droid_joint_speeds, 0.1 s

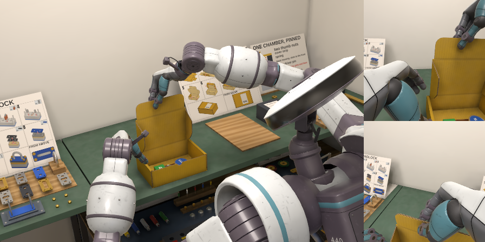R joints 125 27 -75 89 67 -70 74, 867 77 1151, 2 43 -90, 100 -3 0, 0, tips 22 46 153, 31 63 154, 6 64 154. L joints 63 38 -14 116 46 -69 50, 788 199 1014, 28 -56 -78, -96 -14 -25, 76, tips 21 -10 153, 30 -106 154, 6 -106 155. Torso joints 379. Base. Camera -561 690 1849, 80 -40 -45, -47 -88 -5

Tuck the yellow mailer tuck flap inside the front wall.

[0.00, 0.00, 0.00, 0.00, 0.00, 0.00, 0.00, 1.00, 0.000, 0.000, 0.000, 0.000, 0.000, 0.000, 0.000, 0.000, 0.000, -0.01, -0.01, -0.04, 0.02, -0.05, -0.02, 0.01, 0.36, 0.000, 0.000, 0.000, 0.000, 0.000, 0.000, 0.000, 0.000, 0.000, 0.000, 0.000, 0.000, 0.00]
